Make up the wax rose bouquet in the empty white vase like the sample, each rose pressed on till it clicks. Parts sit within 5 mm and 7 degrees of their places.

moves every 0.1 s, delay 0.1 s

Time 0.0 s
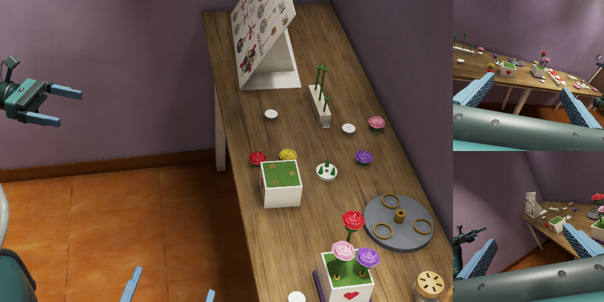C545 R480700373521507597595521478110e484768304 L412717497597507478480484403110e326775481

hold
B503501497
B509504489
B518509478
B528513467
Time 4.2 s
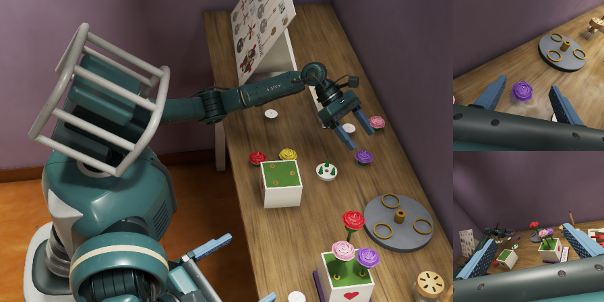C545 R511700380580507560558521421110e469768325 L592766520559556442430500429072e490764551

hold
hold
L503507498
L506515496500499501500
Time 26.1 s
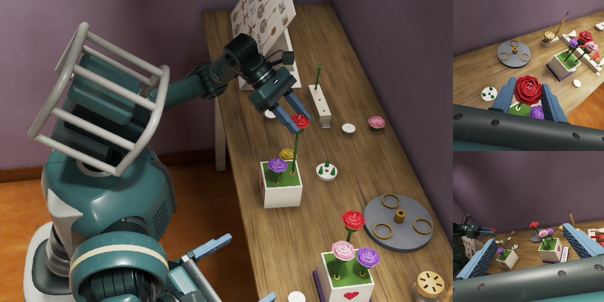C545 R511700380580507560558521421110e469768325 L544724490564562455442500418041e490748559

hold
L500502501
L500504500
L500506500
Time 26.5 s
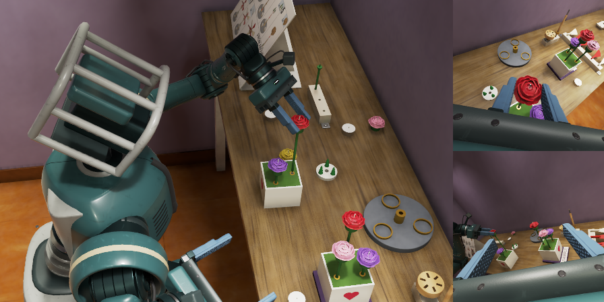C545 R511700380580507560558521421110e469768325 L544725490564563455442500418041e490748559

L500507500
L500507500
L500507500
hold
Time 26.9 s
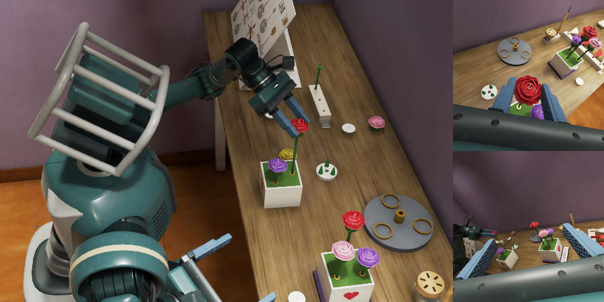C545 R511700380580507560558521421110e469768325 L544728490564563455442500418041e488750560

hold
hold
L501505501
L501510502
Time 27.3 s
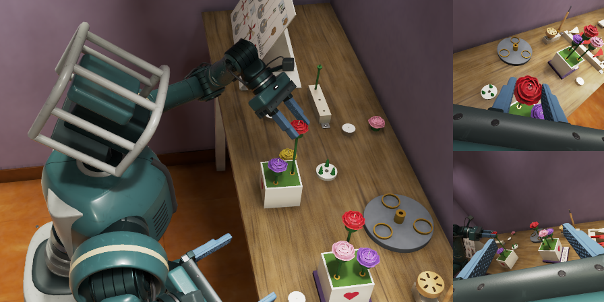C545 R511700380580507560558521421110e469768325 L544728490564563455442500418041e488750560

L501512502
L501512502500500500500
L501510501
L501507501e498506500
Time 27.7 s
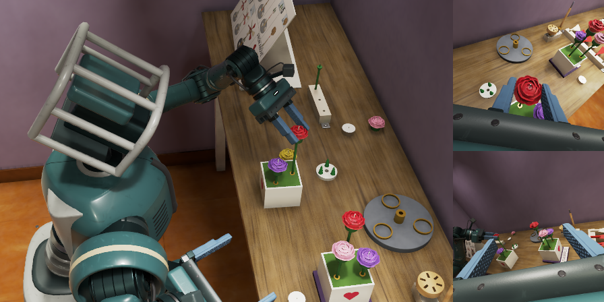C545 R511700380580507560558521421110e469768325 L545734490563562454442499419041e485753561

Le500504499
L500501501501500499510
L500501500501500499504
hold
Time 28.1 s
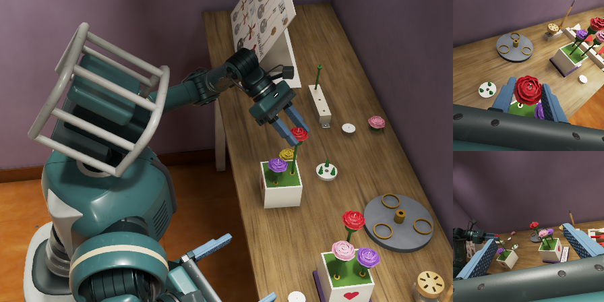C545 R511700380580507560558521421110e469768325 L545735491563562454442499418046e485755561

hold
L500499500500500500517
hold
hold
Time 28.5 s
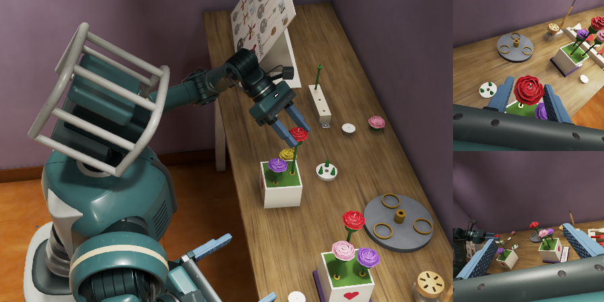C545 R511700380580507560558521421110e469768325 L545735491564562454442499418058e485755561

hold
hold
hold
L493491505
L487480512500499500510
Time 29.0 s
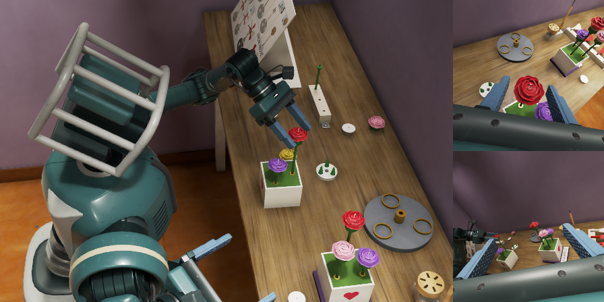C545 R511700380580507560558521421110e469768325 L544734491563562454442499419062e485755561

L491473525500496499500
L501471537500493498500
L513476544499490498500
L523485546499488498500
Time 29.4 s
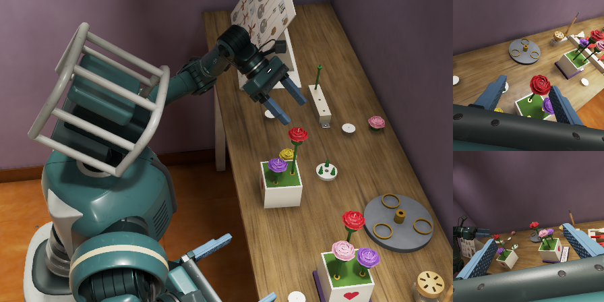C545 R511700380580507560558521421110e469768325 L543723503568561459448500414072e482749565

L531495545500487497500
L535503543500487497500
L537512539499488498500
L539518536499489498500
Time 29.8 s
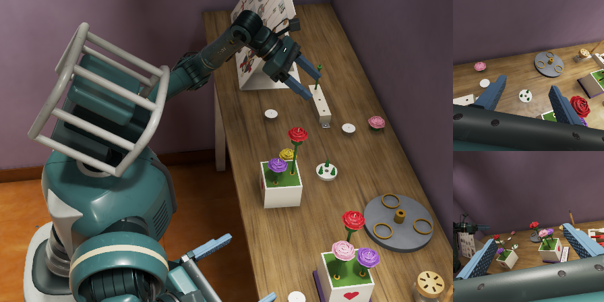C545 R511700380580507560558521421110e469768325 L556721523577558472465501406072e478748568

L540523532500490498500
L539527529500490498500
L538531525500491499500e506514491
L538533522500492499500
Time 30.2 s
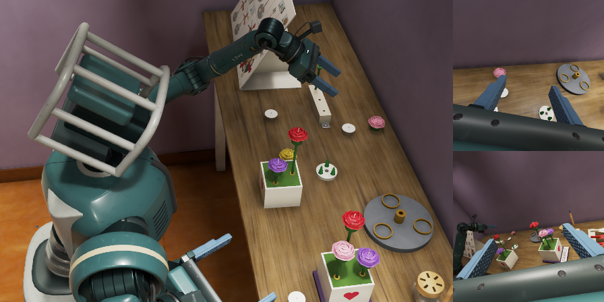C545 R511700380580507560558521421110e469768325 L575733538582556484481500402072e479753566

L538535520500492499500
L536537518500493499500
L535538516500493499500
L534540514500493499500
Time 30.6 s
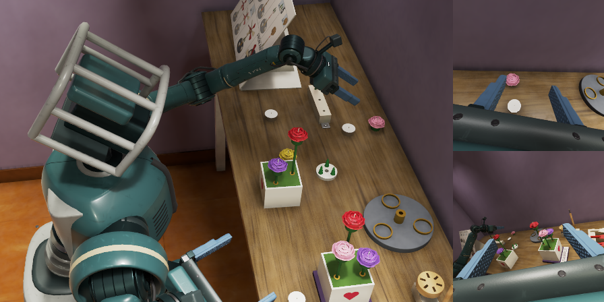C545 R511700380580507560558521421110e469768325 L592748547583555493492500400072e483758561

L533541512500493499500
L531540510500494499500
L525532507500495499500
L516522504
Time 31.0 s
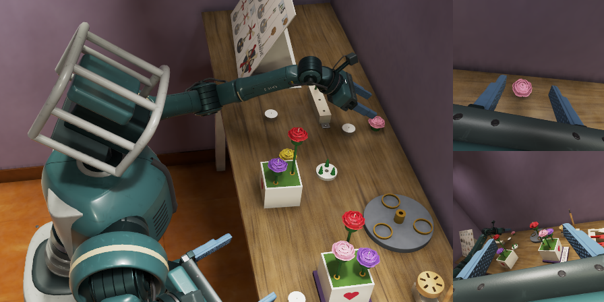C545 R511700380580507560558521421110e469768325 L605765552584554501501500400072e488761554

L508511501
L503503500500499500500
hold
hold
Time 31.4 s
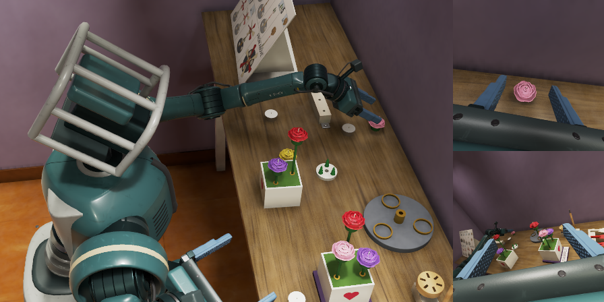C545 R511700380580507560558521421110e469768325 L607767552584554502503500400072e489762553

L504508500
L508516500
L509521499
L508522500501500500460
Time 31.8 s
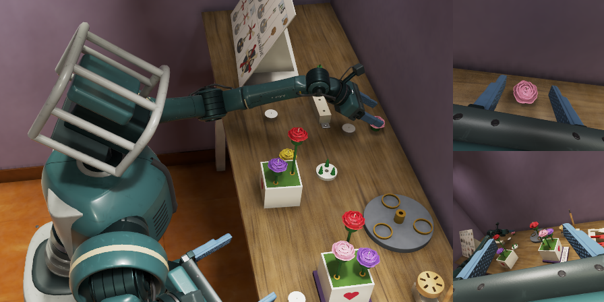C545 R511700380580507560558521421110e469768325 L610773552584554502503500400072e491763551

L506520500501500500460
L503515500500500499462
L501508500
L500503500
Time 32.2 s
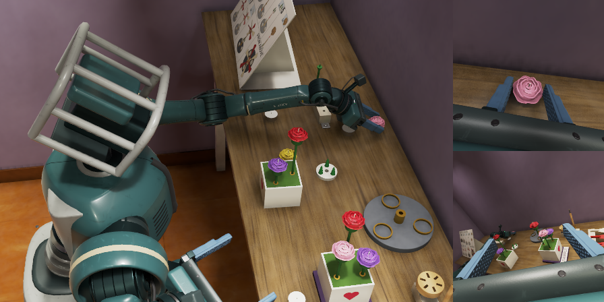C545 R511700380580507560558521421110e469768325 L611780552585553502503500400042e491764549

hold
hold
hold
hold
L500488500
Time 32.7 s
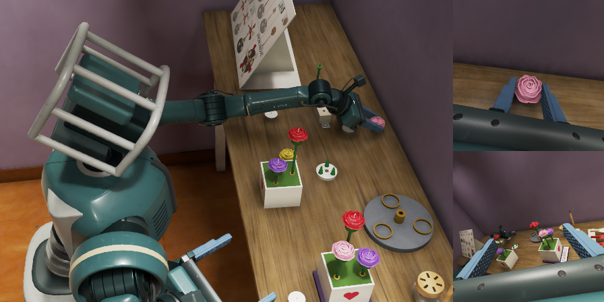C545 R511700380580507560558521421110e469768325 L611780552585553502503500400039e491765549

L499476501500499501500
L494463507500496500500
L488459513500493500500
L482457519500491500500
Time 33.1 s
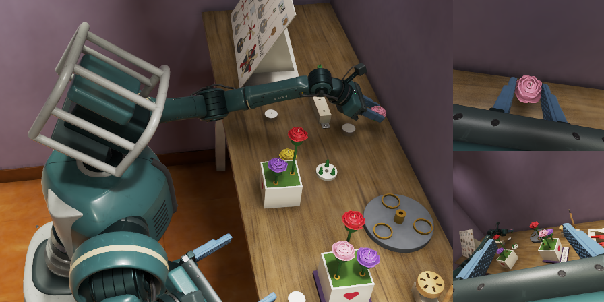C545 R511700380580507560558521421110e469768325 L609768554584554506507500400039e491761551

L479458522500490500500
L477461525500490500500
L475464527500490500500
L472468528500489500500e489493513
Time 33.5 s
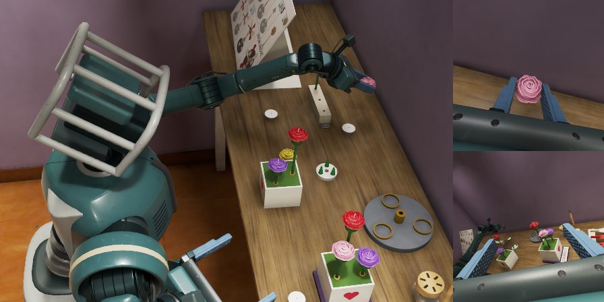C545 R511700380580507560558521421110e469768325 L600750564582554518521500402039e488756557

L469473530500489500500
L465482532500488500500
L462491533500487500500
L462505530500487500500
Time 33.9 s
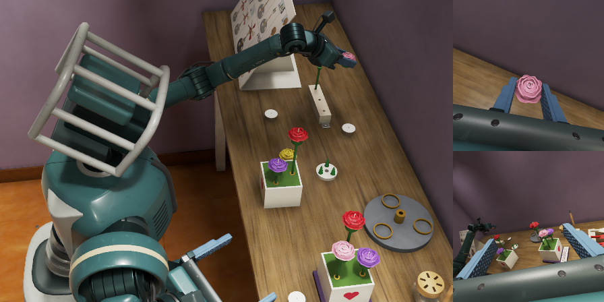C545 R511700380580507560558521421110e469768325 L585740578578553533538500408039e482753564

L464515526500487500500
L475519518500491500500
L487517509500495500500
L495510503
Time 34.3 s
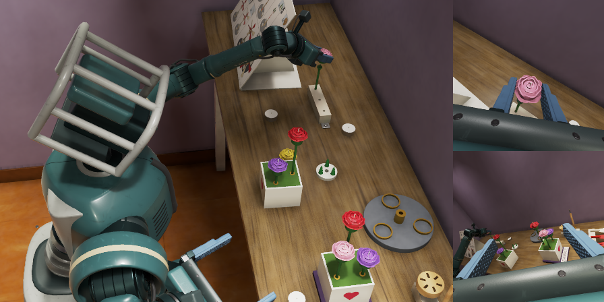C545 R511700380580507560558521421110e469768325 L572747587572553545553500415039e468757571

L499503501
hold
hold
L500501499500500501500
L500503499
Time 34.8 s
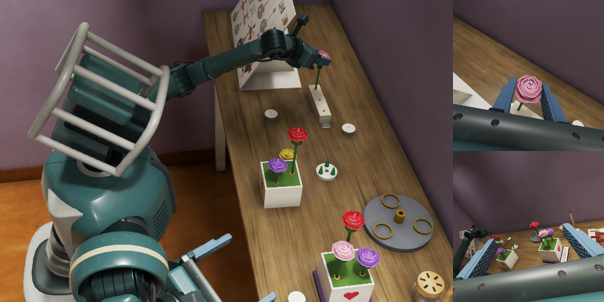C545 R511700380580507560558521421110e469768325 L571748588572553545553500415040e468757571

L500505500
L500506500
L498507500
L497508501500499500500
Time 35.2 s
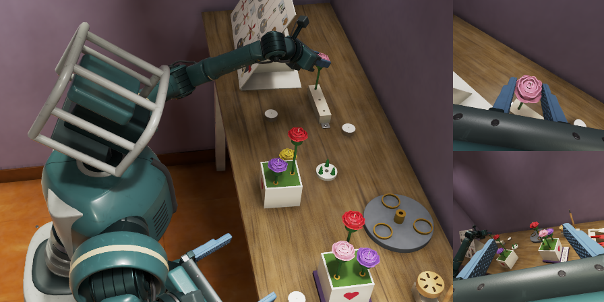C545 R511700380580507560558521421110e469768325 L571750587571554545553500415040e467757571

L498507501
L500510500
L500513500
L500516500
